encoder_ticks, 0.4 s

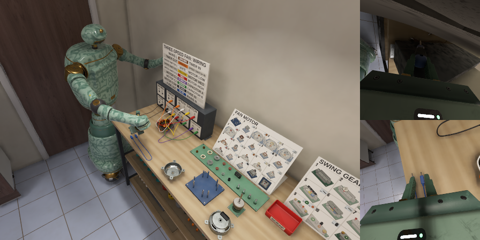R joints 75 31 -62 40 155 -148 -72, 517 -295 65, -51 40 -76, 62 79 0, 24. L joints 51 45 -27 102 100 -101 123, 565 249 159, 38 -42 -82, 74 -39 55, 24. Torso joints 307. Base. Camera 1082 -1178 932, -23 77 -60, 95 31 4
2898,2397,1343,2498,3810,362,1231,24,2624,2556,1735,3204,3191,904,3450,24,307,0,0,2048

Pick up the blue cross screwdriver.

2899,2398,1342,2500,3810,363,1231,24,2490,2694,1827,3328,3262,947,3434,14,307,0,0,2048
